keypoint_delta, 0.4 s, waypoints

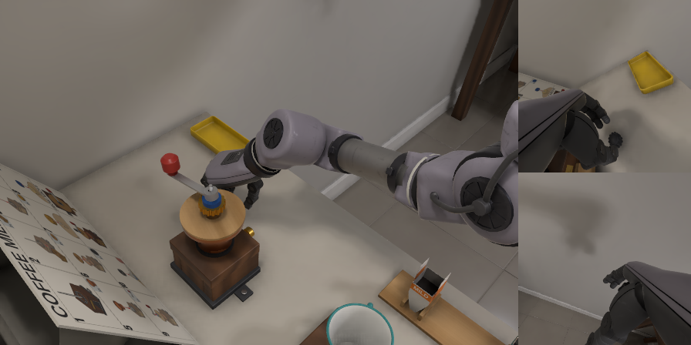R 562 285 1010, 0 100 0, -52 0 85, 96, tips 15 -12 123, 26 105 124, 5 106 125, -16 106 122, -40 102 103. L -33 648 589, 0 100 0, 90 0 -44, 38, tips 15 -20 124, 23 -73 125, 5 -73 125, -11 -40 66, -27 -38 59. Base. Camera 1455, 1 70 71, 100 -2 0

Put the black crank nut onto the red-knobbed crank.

R500500500 L499514500497500502505500498t500497499i500502499m500501500r500500500l500500500 B500500500
